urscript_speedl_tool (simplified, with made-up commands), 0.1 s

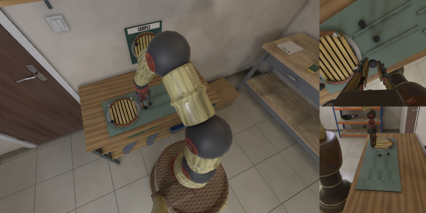R -103 832 489, 0 100 1, 100 0 -5, 27. Camera 938, 0 86 51, 100 0 0

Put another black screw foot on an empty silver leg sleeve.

speedl(in_tool([0.014, -0.102, 0.001, -0.03, -0.01, -0.67]), a=5)
rq_move(215)
